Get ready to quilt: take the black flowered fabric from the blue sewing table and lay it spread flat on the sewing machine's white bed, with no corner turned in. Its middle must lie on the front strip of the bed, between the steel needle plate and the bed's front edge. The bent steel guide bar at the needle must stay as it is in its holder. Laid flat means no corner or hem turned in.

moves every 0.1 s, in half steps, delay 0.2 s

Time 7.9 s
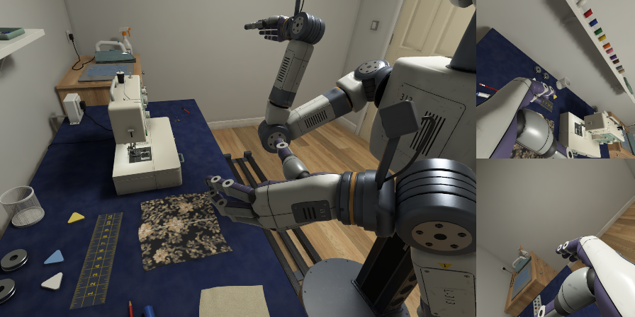C534 R515524489410516541542500591096t515488623i521606624m504606625r487607622l472604602e534599437 L506554326456512589582466545096t515512623i521394624m504394625r487393622l472396602e594610296

hold
R500504500 L500504500
R500514500e500514500 L500514500e500512500
R500526500e498526500 L500526500e498526500
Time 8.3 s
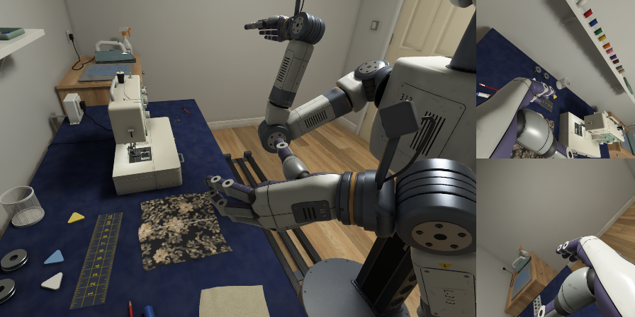C534 R515525489410515541542500591096t515488623i521606624m504606625r487607622l472604602e534599437 L506554326456512589582466545096t515512623i521394624m504394625r487393622l472396602e594610296

R498538500e498538500 L500538500e498538500
R498548500e502548500 L498548500e502546500
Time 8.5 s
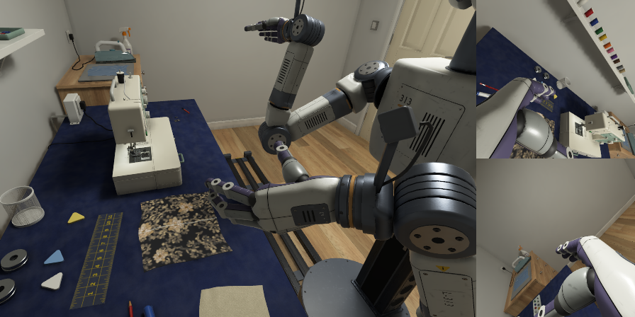C534 R515527489410516541542500591096t515488623i521606624m504606625r487607622l472604602e534602437 L506557326456512589582466545096t515512623i521394624m504394625r487393622l472396602e594612296

R500558500e508558500 L500558500e508552502
R500550500e506552500 L500552500e504548501
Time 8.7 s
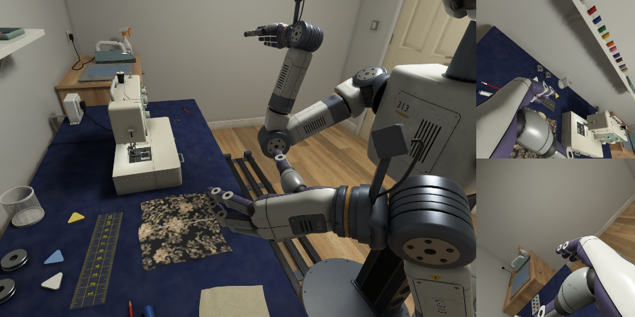C534 R514533489410516541542500591096t515488623i521606624m504606625r487607622l472604602e534607437 L506562326456512589582466545096t515512623i521394624m504394625r487393622l472396602e594617296

R500544500e502544500 L500544500e502544500
R500540500e500540500 L500540500e500542500
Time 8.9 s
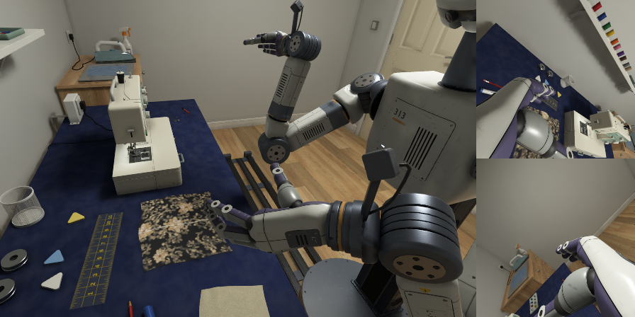C534 R514538489410516541542500591096t515488623i521606624m504606625r487607622l472604602e535613437 L506568326456512589582466545096t515512623i521394624m504394625r487393622l472396602e595623297

R500540500e498540500 L500540500e498540500
R500540500e498540500 L500540500e498540500
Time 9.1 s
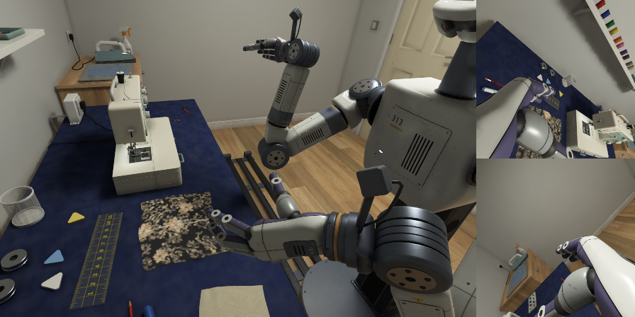C534 R514543489410515541542500591096t515488623i521606624m504606625r487607622l472604602e535618437 L506572326456512589582466545096t515512623i521394624m504394625r487393622l472396602e595627297

R500542500e498540500 L500540500e498542500
R500544500e500544500 L500544500e500544500
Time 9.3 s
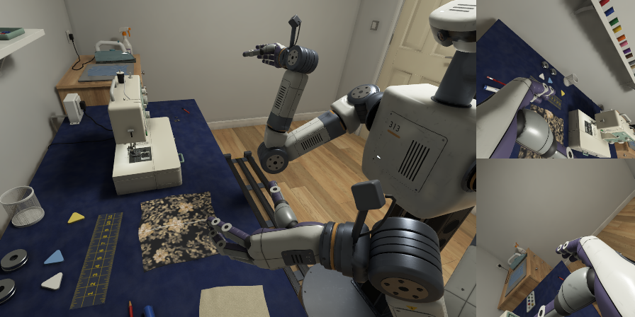C534 R514547489410515541542500591096t515488623i521606624m504606625r487607622l472604602e535622437 L506576326456512589582466545096t515512623i521394624m504394625r487393622l472396602e595631297

R500542500e500542500 L500544500e500544500
R500542500e500542500 L500542500e500542500
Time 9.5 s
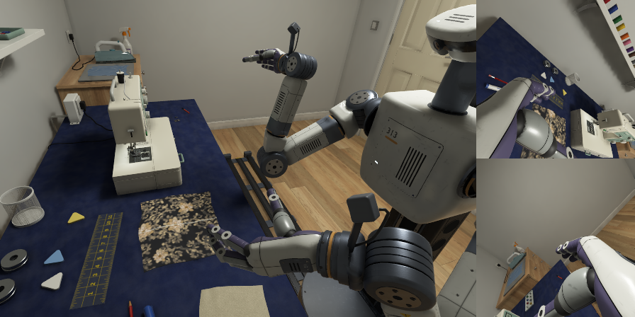C534 R514552489410516541542500591096t515488623i521606624m504606625r487607622l472604602e535627437 L506581326456512589582466545096t515512623i521394624m504394625r487393622l472396602e595636297

R500542500e500542500 L500542500e500542500
R500542500e500542500 L500542500e500542500
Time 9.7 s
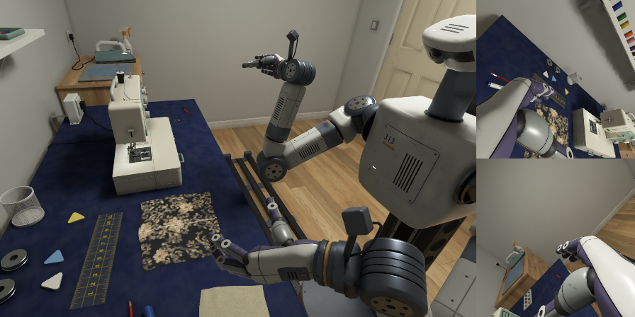C534 R514556489410515541542500591096t515488623i521606624m504606625r487607622l472604602e535631437 L506585326456512589582466545096t515512623i521394624m504394625r487393622l472396602e595640297

R500536500e496536501 L500538500e498538500
R500528500e489526501 L500528500e492534498
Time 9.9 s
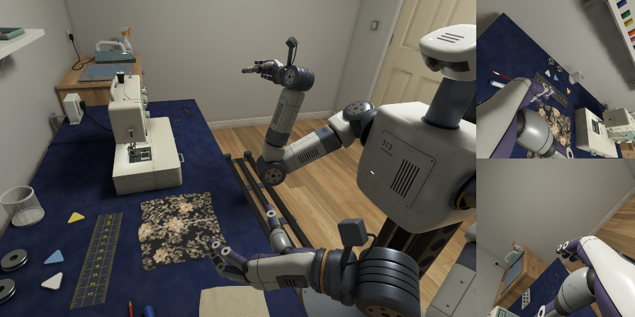C534 R514561489410515541542500591096t515488623i521606624m504606625r487607622l472604602e535635437 L506590326456512589582466545096t515512623i521394624m504394625r487393622l472396602e595645297

R500516500e492514500 L500516500e492520498
hold
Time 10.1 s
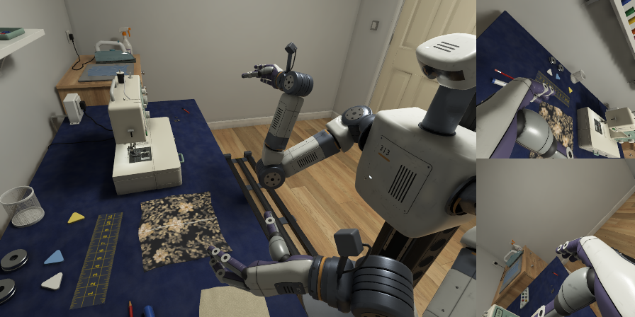C534 R514564489410515541542500591096t515488623i521606624m504606625r487607622l472604602e534639437 L506593326456512589582466545096t515512623i521394624m504394625r487393622l472396602e594649296

hold
hold
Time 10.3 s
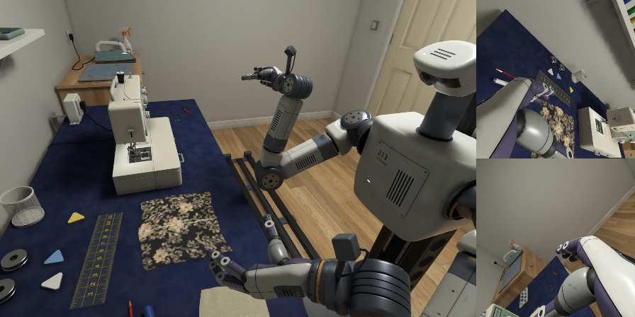C534 R514564489410516541542500591096t515488623i521606624m504606625r487607622l472604602e533639437 L506594326456512589582466545096t515512623i521394624m504394625r487393622l472396602e594650296

hold
hold
